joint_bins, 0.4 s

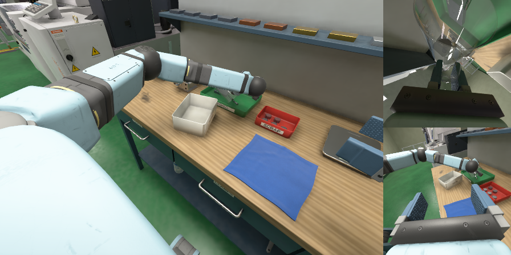R joints 27 13 -20 129 -109 64 -16, 472 -43 1179, 25 97 -7, 97 -25 -3, 94. L joints 84 33 -101 78 -159 101 -36, 770 380 1028, 44 83 -33, -82 23 -53, 22. Torso joints 311. Camera 129 55 1385, 54 48 -69, 66 -75 0

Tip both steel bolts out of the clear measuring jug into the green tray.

127 128 128 128 128 127 127 255 132 123 116 126 128 131 131 0 130
